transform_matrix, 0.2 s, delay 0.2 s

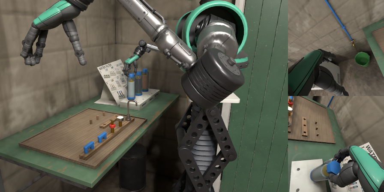R 377 -556 220, 0 1 -100, 84 55 0, 33, tips 15 23 124, 24 71 125, 7 71 125, -10 41 65, -21 39 59. L 419 426 462, 0 0 -100, -100 0 0, 96, tips 15 12 123, 21 -106 124, 4 -106 125, -13 -107 122, -28 -104 102. Base. Camera 173 944 542, 7 -95 -30, -100 -8 1
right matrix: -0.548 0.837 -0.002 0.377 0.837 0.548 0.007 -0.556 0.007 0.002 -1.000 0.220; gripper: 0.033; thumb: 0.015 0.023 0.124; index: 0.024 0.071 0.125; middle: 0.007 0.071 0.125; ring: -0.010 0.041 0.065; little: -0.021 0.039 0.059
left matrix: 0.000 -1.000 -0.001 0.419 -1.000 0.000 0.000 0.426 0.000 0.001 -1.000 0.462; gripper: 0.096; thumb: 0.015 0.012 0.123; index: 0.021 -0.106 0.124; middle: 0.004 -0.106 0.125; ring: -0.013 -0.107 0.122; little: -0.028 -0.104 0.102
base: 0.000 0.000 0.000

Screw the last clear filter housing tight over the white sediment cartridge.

right matrix: 0.247 0.969 0.007 0.376 0.969 -0.247 0.000 -0.557 0.002 0.007 -1.000 0.220; gripper: 0.017; thumb: 0.017 0.043 0.119; index: 0.022 0.059 0.122; middle: 0.006 0.058 0.121; ring: -0.010 0.041 0.061; little: -0.020 0.040 0.055
left matrix: 0.000 -1.000 0.000 0.418 -1.000 0.000 0.000 0.426 0.000 0.000 -1.000 0.462
